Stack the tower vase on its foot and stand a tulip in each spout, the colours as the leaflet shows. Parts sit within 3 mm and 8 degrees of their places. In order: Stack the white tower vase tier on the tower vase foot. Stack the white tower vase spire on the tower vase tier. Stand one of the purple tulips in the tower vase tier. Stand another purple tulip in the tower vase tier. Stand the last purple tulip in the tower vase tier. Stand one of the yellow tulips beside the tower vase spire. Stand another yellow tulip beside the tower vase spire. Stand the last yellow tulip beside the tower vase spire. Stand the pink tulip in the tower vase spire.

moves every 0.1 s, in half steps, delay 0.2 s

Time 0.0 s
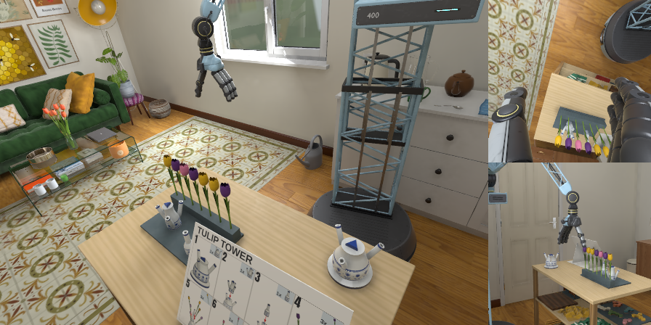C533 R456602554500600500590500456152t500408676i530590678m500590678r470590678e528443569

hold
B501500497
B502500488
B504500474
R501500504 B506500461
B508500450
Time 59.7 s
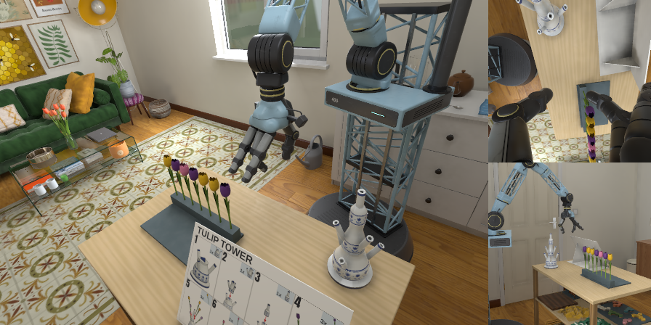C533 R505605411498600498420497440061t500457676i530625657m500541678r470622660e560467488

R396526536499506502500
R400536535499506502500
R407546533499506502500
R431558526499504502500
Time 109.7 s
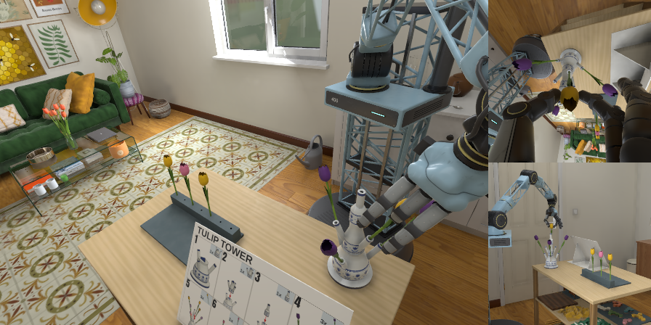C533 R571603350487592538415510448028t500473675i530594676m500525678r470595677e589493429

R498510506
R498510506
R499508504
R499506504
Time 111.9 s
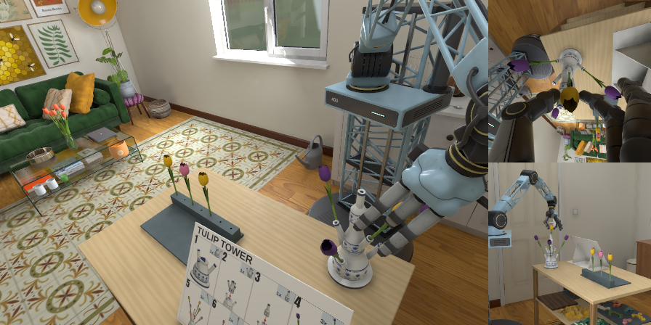C533 R571607352487592538415510448033t500471675i530594676m500528678r470595677e589493429

R502462486t500488500i500517490m500511500r500517490
R491446489498500499500i500515489r500515490
R475438500496500499500t500496501i500513490r500507494
R448434517492500498500i500510492r500508494
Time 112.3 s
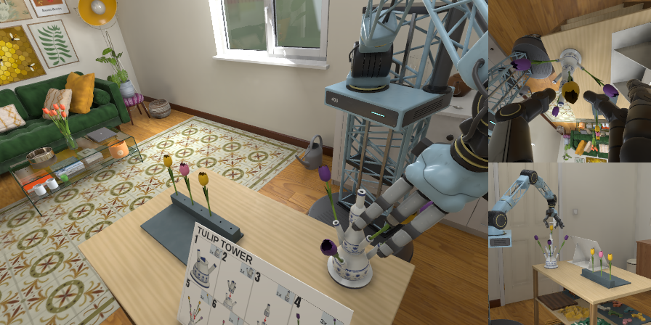C533 R571602350487592538415510448057t500459675i530612667m500539678r470613667e589492430

R426440535492500498500
R411456549492500498500
R406472556492500498500r500505496
R408490563492500498500i500501499r500505496
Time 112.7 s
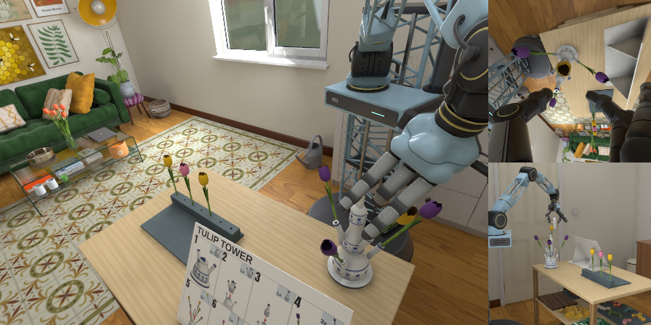C533 R559589354489594533415508447061t500456676i530624658m500541678r470618663e585483440

R409504568492500498500r500505496
R412516571492500498500r500503497
R413522569492500498500
R415528569492500499500
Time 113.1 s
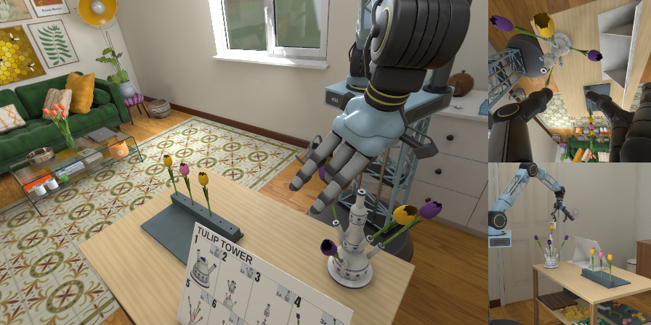C533 R540588367490596528416507447061t500456676i530624657m500541678r470623659e578477451

R416530572492500499500r500501499
R418532572492500499500
R417532570490500497500
R417532570490500497500e459494542
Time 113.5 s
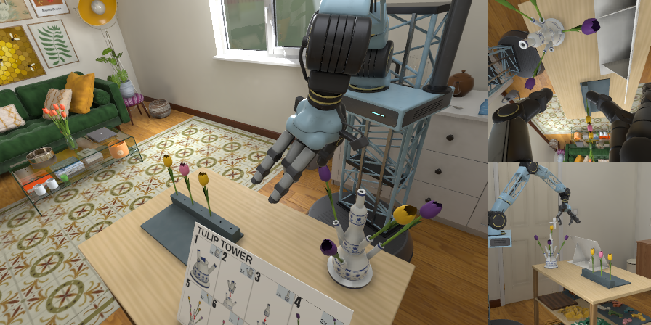C533 R523594382492597522416505446061t500456676i530625657m500541678r470624657e572473460

R417532570492500498500e459496542
R419532571492500499500
R417530570492500499500
R417530570492500499500
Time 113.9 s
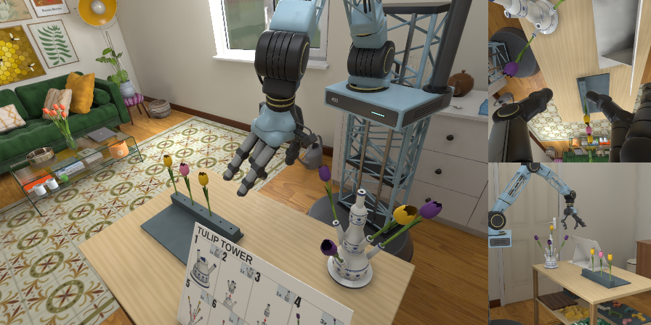C533 R506601396494598516416504446061t500456676i530625657m500541678r470624657e564473469

R414528571492500498500
R417530570492500498500
R415528569492500499500
R417528570492500499500
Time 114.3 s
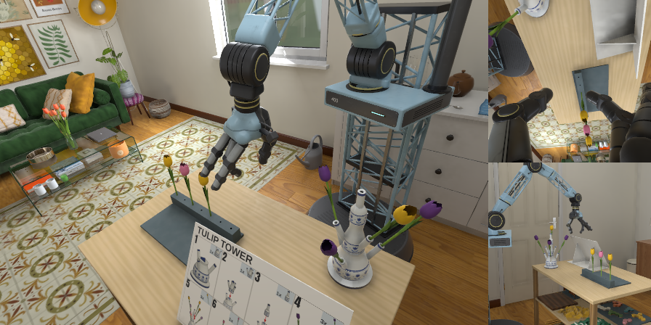C533 R489607411495599511416502446061t500456676i530625657m500541678r470624657e555474475

R415526569490500499500
R415528569490500499500
R415528569492500499500
R415528567492500499500
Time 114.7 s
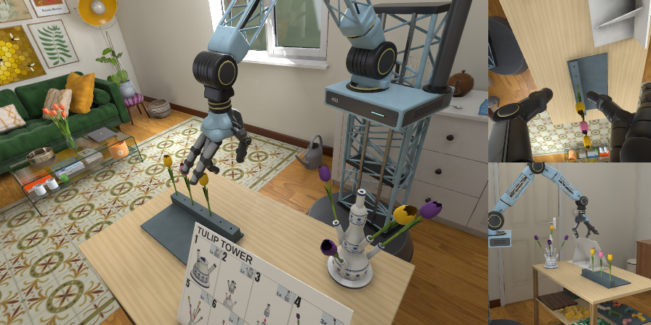C533 R471613425496600505416500445061t500456676i530625657m500541678r470624657e545477483

R419528564492500498500
R432526556494500498500
R451524541496500501500
R477524520
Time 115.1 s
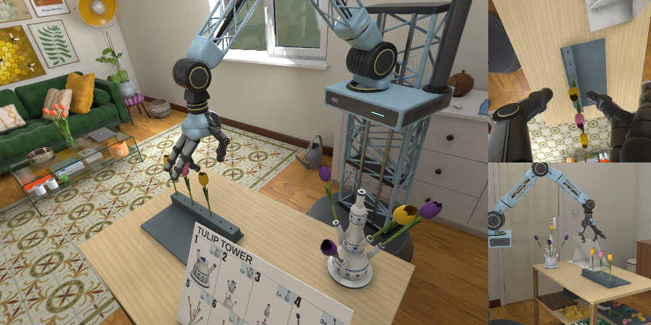C533 R454619439498600499416498445061t500456676i530625657m500541678r470624657e534483491

R492522506
R500514500500500500500
hold
hold
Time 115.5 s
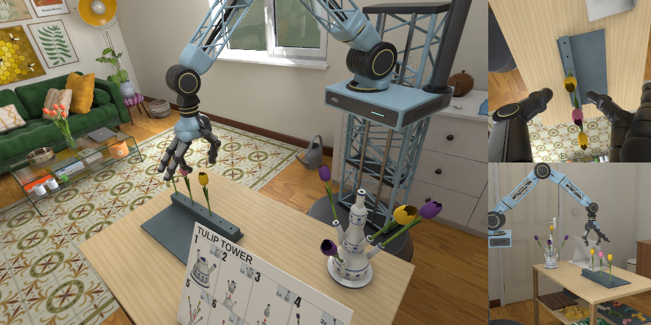C533 R450624442498600498416497445061t500456676i530625657m500541678r470624657e531486492

R501518498t500502500m500498500
R499540496t500506500m500495500e482520498
R499556496t500509500m500492500
R499556497t500511500m500490500
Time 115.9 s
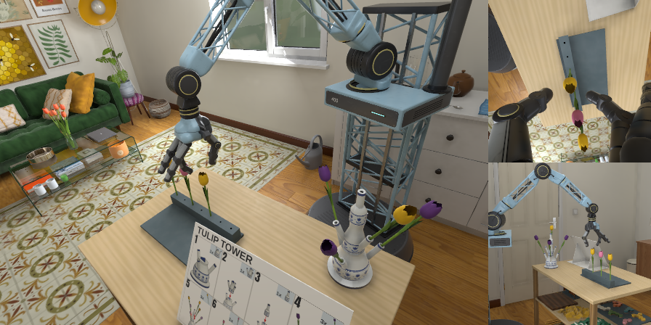C533 R450626442498600498416497445060t500457676i530625657m500540678r470624657e529488491

R501544498t500512500m500489500
R499530497t500512500m500488500
R500514500t500503499i500499501m500496499
Rt500508498i500495504m500490497r500495504
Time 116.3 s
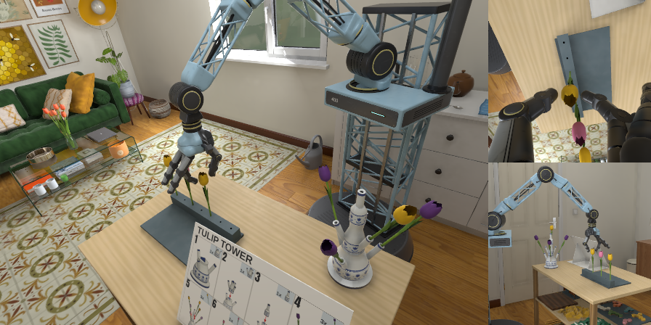C533 R449637441498600498416498445036t500469676i530625657m500529678r470624657e525493490

Rt500513495i500493506m500481493r500493506
Rt500516495i500492506m500477492r500492506
Ri500492506r500492506
Rt500515495i500492506r500492506
